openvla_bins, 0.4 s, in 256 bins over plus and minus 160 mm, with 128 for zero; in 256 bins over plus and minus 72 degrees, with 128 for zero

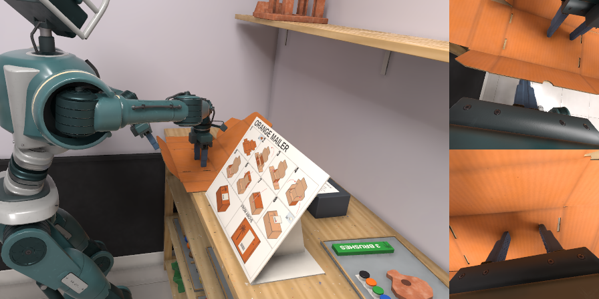R -94 41 1428, -6 92 38, 42 37 -83, 60. L -267 -14 1443, 44 78 44, 27 35 -89, 0. Base. Camera 1408, 8 -93 -37

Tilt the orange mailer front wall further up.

128 128 128 128 128 128 138 161 111 133 111 130 139 0 128 128 128
